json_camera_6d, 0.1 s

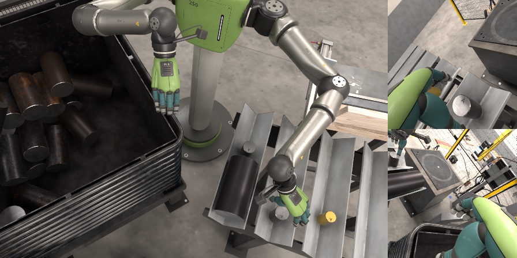R -67 -96 890, -8 44 89, 12 89 -43, 81, tips 15 -1 124, 21 94 126, 4 96 125, -12 96 122, -28 97 106. L 299 273 984, -5 43 90, -70 -66 27, 96, tips 15 12 123, 21 -106 124, 4 -106 125, -13 -107 122, -28 -104 102. Camera 1492, 5 -43 -90
{"right": {"position": [-0.067, -0.096, 0.890], "rotation": [0.990, -0.072, 0.121, 0.119, 0.893, -0.434], "gripper": 0.081, "thumb": [0.015, -0.001, 0.124], "index": [0.021, 0.094, 0.126], "middle": [0.004, 0.096, 0.125], "ring": [-0.012, 0.096, 0.122], "little": [-0.028, 0.097, 0.106]}, "left": {"position": [0.299, 0.273, 0.984], "rotation": [-0.713, 0.619, -0.329, -0.700, -0.660, 0.274], "gripper": 0.096, "thumb": [0.015, 0.012, 0.123], "index": [0.021, -0.106, 0.124], "middle": [0.004, -0.106, 0.125], "ring": [-0.013, -0.107, 0.122], "little": [-0.028, -0.104, 0.102]}}

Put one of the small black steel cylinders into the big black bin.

{"right": {"position": [-0.022, -0.080, 0.908], "rotation": [0.960, -0.193, 0.203, 0.264, 0.865, -0.427], "gripper": 0.074, "thumb": [0.015, 0.003, 0.125], "index": [0.021, 0.092, 0.126], "middle": [0.004, 0.093, 0.125], "ring": [-0.013, 0.092, 0.122], "little": [-0.028, 0.096, 0.107]}, "left": {"position": [0.299, 0.274, 0.984], "rotation": [-0.713, 0.619, -0.330, -0.699, -0.660, 0.274], "gripper": 0.096, "thumb": [0.015, 0.012, 0.123], "index": [0.021, -0.106, 0.124], "middle": [0.004, -0.106, 0.125], "ring": [-0.013, -0.107, 0.122], "little": [-0.028, -0.104, 0.102]}}
